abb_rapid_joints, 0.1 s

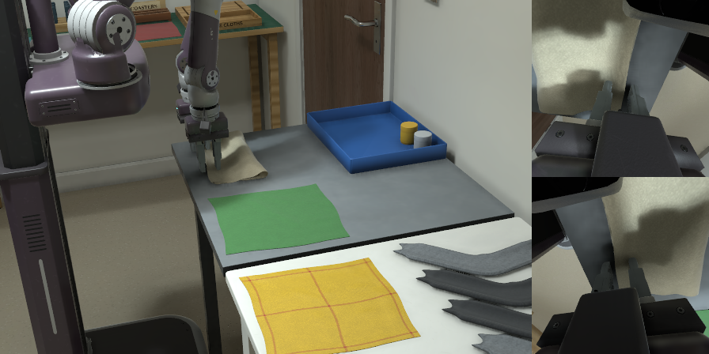R joints -33 40 44 107 0 -11 -57, 270 -53 22, 0 0 -100, 100 0 0, 27. L joints -28 56 19 125 0 -21 -61, 270 79 21, 1 -1 -100, -100 -2 -1, 26. Torso joints 791. Base. Camera 21 -1671 766, 21 88 -43, 97 -25 -5
T_ROB_R: MoveAbsJ [-32.9,40.2,43.6,106.8,-0.1,-10.8,-57.0], vmax, fine, tool0;
T_ROB_R: g_MoveTo 26.7;
T_ROB_L: MoveAbsJ [-27.6,56.3,18.6,125.2,-0.3,-20.7,-61.0], vmax, fine, tool0;
T_ROB_L: g_MoveTo 26.5;
Set_torso [791.5];
Set_base [0.0,0.0,0.0];

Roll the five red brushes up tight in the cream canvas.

T_ROB_R: MoveAbsJ [-32.3,40.0,43.4,107.0,-2.9,-10.7,-54.8], vmax, fine, tool0;
T_ROB_R: g_MoveTo 39.7;
T_ROB_L: MoveAbsJ [-27.1,56.0,18.7,125.4,-1.4,-21.0,-60.5], vmax, fine, tool0;
T_ROB_L: g_MoveTo 39.5;
